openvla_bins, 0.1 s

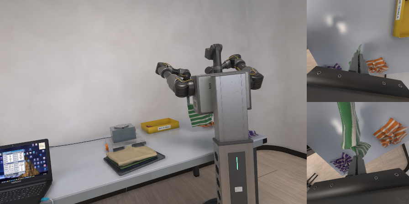R 545 -4 1687, 11 99 11, 1 -11 99, 2. L 334 18 1693, 11 99 11, 2 -11 99, 3. Base. Camera 545, -11 -99 -12

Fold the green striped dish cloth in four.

129 128 128 128 128 128 0 128 128 128 128 128 128 13 128 128 128
